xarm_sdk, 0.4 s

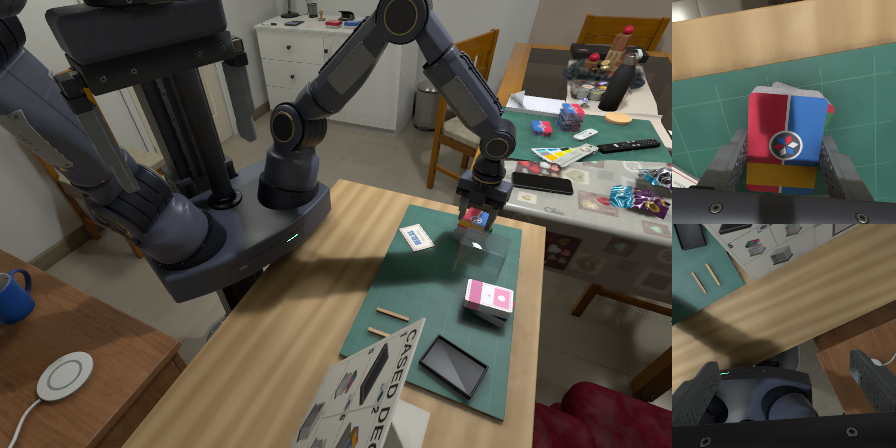R 413 -165 488, 0 0 -100, 0 -100 0, 110. L 456 427 55, 1 0 -100, 99 14 1, 58. Base. Camera 726 -254 647, -57 48 -67, 67 74 -5
right.set_servo_cartesian([413.5, -165.0, 487.9, 180.0, 0.1, 0.0])
right.set_gripper_position(850)
left.set_servo_cartesian([456.3, 426.5, 55.1, 179.6, 0.3, 98.3])
left.set_gripper_position(445)
base.move(0.0, 0.0, 0.0)

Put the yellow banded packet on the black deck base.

right.set_servo_cartesian([413.5, -165.2, 487.9, 180.0, 0.1, 0.0])
left.set_servo_cartesian([457.3, 427.1, 70.1, 179.7, 0.3, 98.3])
left.set_gripper_position(340)
base.move(0.4, -0.2, 0.0)
